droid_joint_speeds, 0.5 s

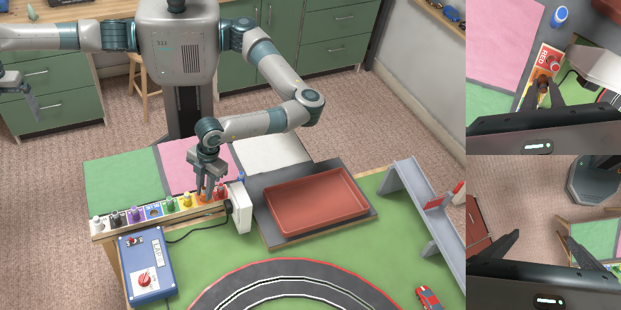R joints 124 77 -96 109 -73 113 -145, 449 -502 232, 0 0 -100, 0 100 0, 128. L joints 87 29 -81 99 85 -90 28, 635 88 55, 10 -9 -99, 66 75 0, 24. Torso joints 558. Camera 1424 136 1130, -66 4 -75, 4 100 1

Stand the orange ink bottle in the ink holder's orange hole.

[0.00, 0.00, 0.00, 0.00, 0.00, 0.00, 0.00, 0.00, -0.01, 0.00, 0.00, 0.00, 0.00, 0.00, 0.00, 0.72, 0.000]
